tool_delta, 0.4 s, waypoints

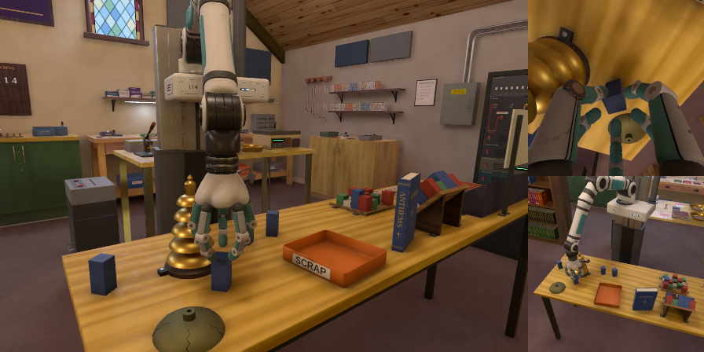R -76 253 577, 0 100 0, 11 0 -99, 47, tips 0 -32 147, 30 -9 147, 18 26 146, -18 25 147, -30 -10 146. Camera 1055, 0 19 98, 100 -2 0

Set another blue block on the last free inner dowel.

R500500515500500500491t500505500i495501500m498496500r503496500l504502500
